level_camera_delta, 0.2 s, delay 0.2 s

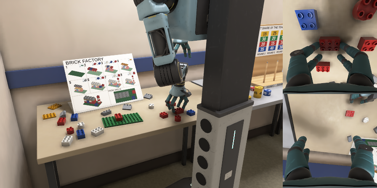R 222 254 1307, 0 100 0, -84 0 -55, 112, tips 19 -66 131, 19 66 131, -19 66 131, -19 -66 131. L 179 487 1090, -5 100 8, -86 0 -50, 45, tips 19 30 131, 19 -31 131, -19 -29 131, -19 28 131. Base. Camera 510, -1 35 94, 100 2 0

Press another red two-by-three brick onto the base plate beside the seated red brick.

R500500500500500500500 L500487500500500500484t500495499i500508499m500506499r500494499 B500500500
